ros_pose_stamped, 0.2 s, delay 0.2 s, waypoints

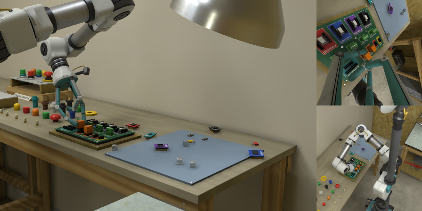R 389 -137 54, -6 -62 -78, -86 -37 36, 41, tips 0 -17 199, -38 -22 123, -16 11 200. Base. Camera -448 -1244 418, 72 66 -22, 67 -74 2
pose: {position: {x: 0.3891, y: -0.1373, z: 0.0542}, orientation: {x: 0.815, y: -0.477, z: 0.136, w: 0.299}}
gripper: {position: 0.0408}
thumb: {thumb_x: 0.0000, thumb_y: -0.0169, thumb_z: 0.1993}
index: {index_x: -0.0382, index_y: -0.0222, index_z: 0.1228}
middle: {middle_x: -0.0157, middle_y: 0.0112, middle_z: 0.2001}
base: {forward: 0.0000, left: 0.0000, turn_left: 0.000}

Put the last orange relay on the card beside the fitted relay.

pose: {position: {x: 0.3900, y: -0.1390, z: 0.0516}, orientation: {x: 0.815, y: -0.477, z: 0.137, w: 0.299}}
gripper: {position: 0.0264}
thumb: {thumb_x: 0.0000, thumb_y: -0.0099, thumb_z: 0.1973}
index: {index_x: -0.0377, index_y: -0.0222, index_z: 0.1231}
middle: {middle_x: -0.0075, middle_y: 0.0023, middle_z: 0.1966}
base: {forward: 0.0000, left: -0.0005, turn_left: 0.000}
